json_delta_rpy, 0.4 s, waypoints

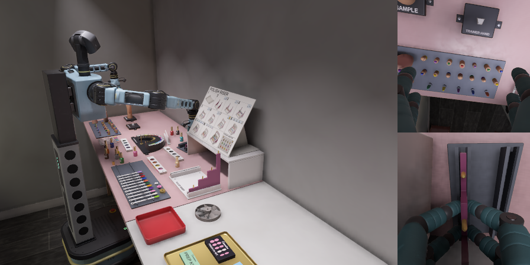R 599 -287 833, 9 1 -100, -5 100 0, 0, tips 18 -8 130, 19 9 131, -19 9 130, -19 -8 130. L 356 421 1016, 0 0 -100, 0 -100 0, 112, tips 19 66 131, 19 -66 131, -19 -66 131, -19 66 131. Base. Camera -332 -1659 1458, 54 77 -33, 82 -58 -1

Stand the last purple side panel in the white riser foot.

{"right": {"position": {"x": -0.1, "y": 0.2, "z": 7.5}, "rotation": {"roll": -0.1, "pitch": -0.4, "yaw": -0.2}, "thumb": {"thumb_x": 0.0, "thumb_y": 34.2, "thumb_z": -28.3}, "index": {"index_x": 0.0, "index_y": -49.1, "index_z": -55.5}, "middle": {"middle_x": 0.0, "middle_y": -47.0, "middle_z": -52.4}, "ring": {"ring_x": 0.0, "ring_y": 47.2, "ring_z": -53.1}}, "left": {"position": {"x": -0.9, "y": -0.4, "z": 0.5}, "rotation": {"roll": 0.0, "pitch": -0.1, "yaw": 0.0}}, "base": {"forward": -0.1, "left": -0.3, "turn_left": 0.0}}
